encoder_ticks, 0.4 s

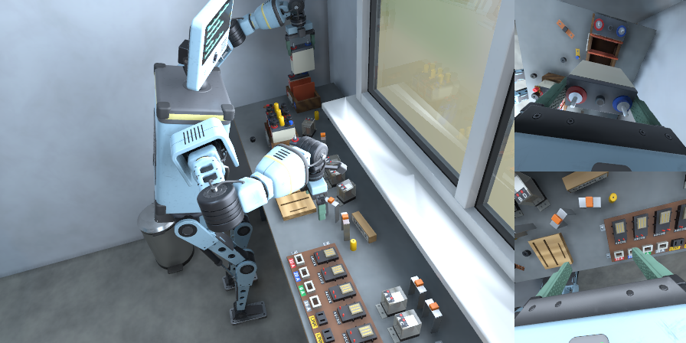R joints 29 105 -6 125 105 -85 32, 333 -436 204, 0 1 -100, 0 -100 -1, 110. L joints 129 47 -94 66 -82 105 -70, 565 399 311, 1 0 -100, 100 0 1, 100. Torso joints 467. Base. Camera 96 -1275 1113, 7 76 -65, 96 -22 -15
2376,3240,1976,3465,3240,1083,2410,110,3516,2580,984,2804,1117,3248,1254,100,467,0,0,2048

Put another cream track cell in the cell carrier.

2386,3240,1964,3466,3239,1085,2407,110,3443,2609,978,2855,1097,3175,1270,90,467,0,0,2048
